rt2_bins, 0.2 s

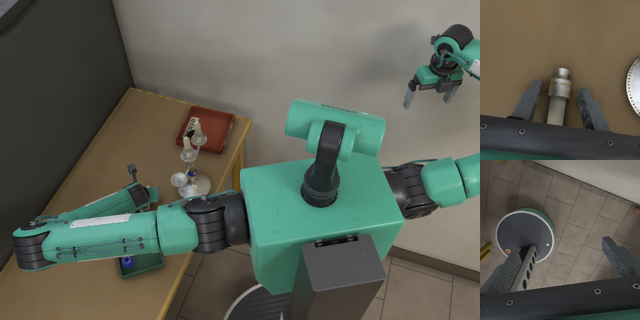R 354 -415 1231, 0 0 -100, 0 -100 0, 110. L 455 441 827, 58 -7 -81, -11 -99 1, 51. Base. Camera -460 257 2207, 58 -9 -81, -17 -98 -1

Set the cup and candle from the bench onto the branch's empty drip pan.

0 128 128 128 128 128 128 0 132 127 123 128 128 127 137 128 128 128
